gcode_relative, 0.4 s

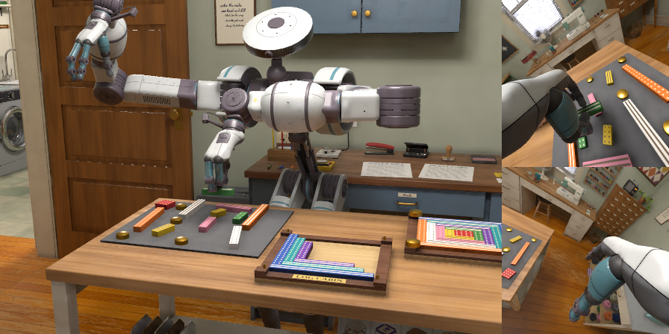R 632 -406 1258, 0 0 -100, 100 0 0, 119, tips 21 -14 152, 30 130 154, 6 130 155. L 705 74 953, 4 -1 -100, -98 -21 -4, 6, tips 24 -38 134, 27 -74 136, 8 -56 79. Base. Camera 2043 883 1383, -86 -45 -23, -46 89 -1

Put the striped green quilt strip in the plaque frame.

T2 G91 G1 X40.9 Y87.9 Z4.5 A-0.5 B-0.2 C0.7 S0.0
T2 M100 (index) -0.7 -0.7 0.9
